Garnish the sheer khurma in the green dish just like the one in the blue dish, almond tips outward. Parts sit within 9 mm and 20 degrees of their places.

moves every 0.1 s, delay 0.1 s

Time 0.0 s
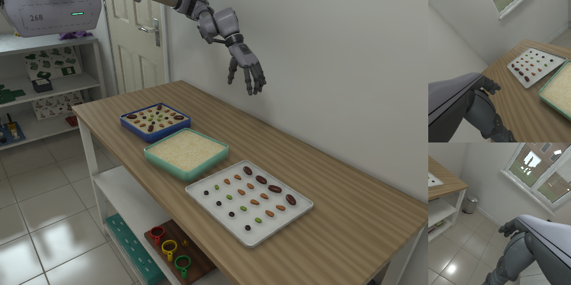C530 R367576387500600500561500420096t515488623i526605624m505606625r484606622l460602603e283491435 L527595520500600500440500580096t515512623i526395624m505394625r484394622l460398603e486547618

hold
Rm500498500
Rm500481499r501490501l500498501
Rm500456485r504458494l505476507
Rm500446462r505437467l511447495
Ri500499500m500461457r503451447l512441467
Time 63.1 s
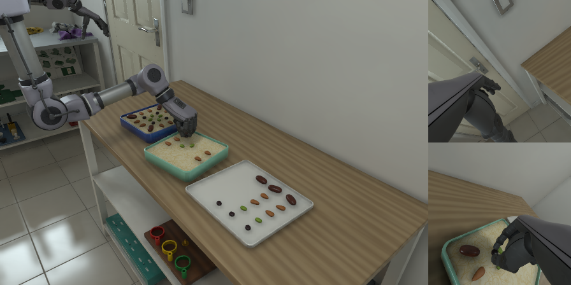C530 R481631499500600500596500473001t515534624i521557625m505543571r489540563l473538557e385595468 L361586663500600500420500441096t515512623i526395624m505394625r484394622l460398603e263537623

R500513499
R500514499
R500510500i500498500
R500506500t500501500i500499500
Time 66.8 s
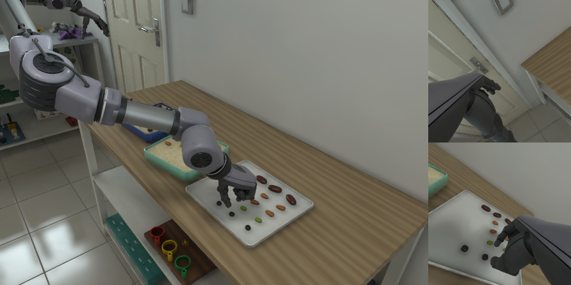C530 R517634416500600500589500546009t515529624i522564626m505543574r489540566l473537559e423551407 L361586663500600500420500441096t515512623i526395624m505394625r484394622l460398603e263537623

R498529502500504499500
R497529503
R499516501500501500500t501502500i500498500
R501507499t500505500i499495500
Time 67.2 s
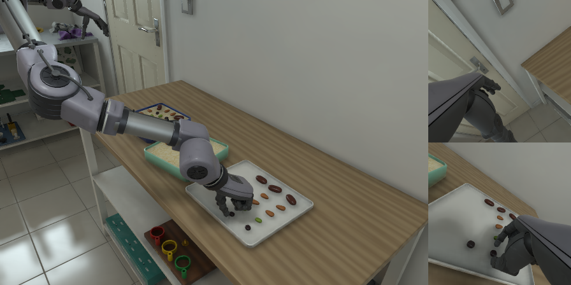C530 R516643417500600500590500543009t515529624i522564626m505543574r489540566l473537559e422558412 L361586663500600500420500441096t515512623i526395624m505394625r484394622l460398603e263537623

R500504500t500505500
Rt500505500i500495500
Rt500505500i499495500
Rt500505500i500495500
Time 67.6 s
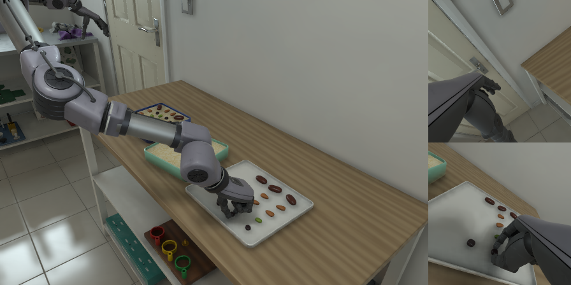C530 R516644417500600500590500543002t515534625i521559626m505543574r489540566l473537559e423559414 L362586663500600500420500441096t515512623i526395624m505394625r484394622l460398603e263537623

Rt500503499i500497499
Rm500500498r500500499l500500499
Rm500500497r500500498
R499500500i500497499l500501498
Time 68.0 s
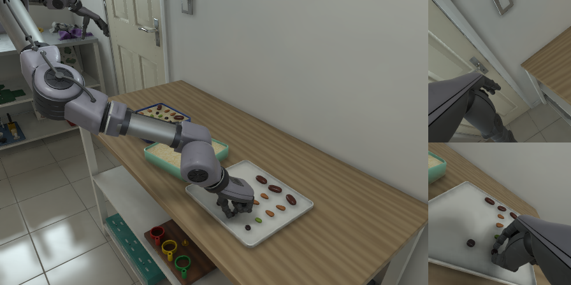C530 R516644417500600500590500543001t515535625i521558626m505543573r489540565l473537558e423559414 L362586663500600500420500441096t515512623i526395624m505394625r484394622l460398603e263537623

R499494500r500500498
R499486501500501500500
R496474507499505500500
R490468516500510500500
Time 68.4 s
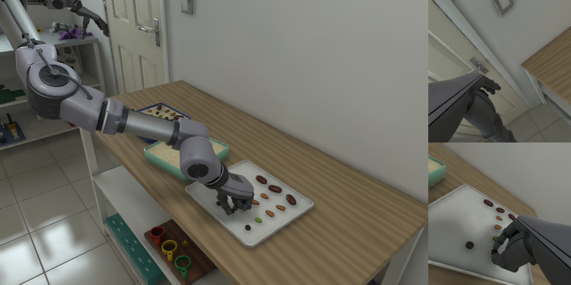C530 R516640417500600500591500542001t515535624i521558626m505543571r489540563l473538557e422557411 L362586663500600500420500441096t515512623i526395624m505394625r484394622l460398603e263537623

R483471528500512500500
R479479536501512500500
R476486544501513500500
R474493546501515500500
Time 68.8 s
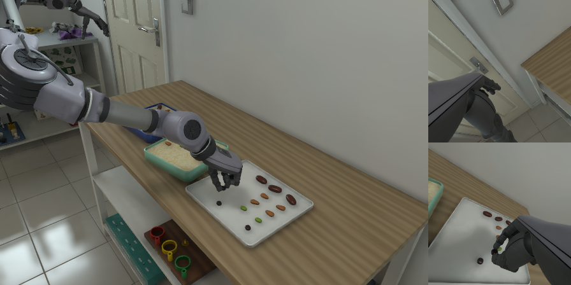C530 R509629429500600499597500526001t515535624i521558626m505543571r489540563l473538557e416547400 L361586663500600500420500441096t515512623i526395624m505394625r484394622l460398603e263537623

R473497548501516500500
R472499549501516500500
R473499548500515499500
R473500549500515500500
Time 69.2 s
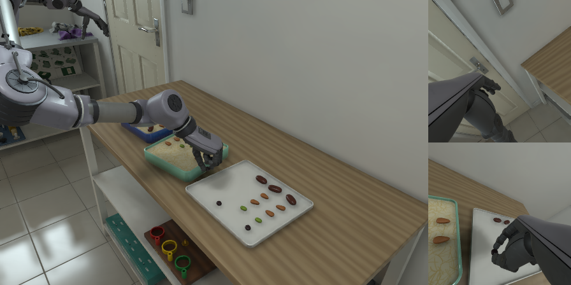C530 R498628449500600500600500504001t515535624i521558626m505543571r489540563l473538557e408556402 L362586663500600500420500441096t515512623i526395624m505394625r484394622l460398603e263537623

R473502548500515500500
R474503548500515500500
R476506543500514501500
R479509537500512501500
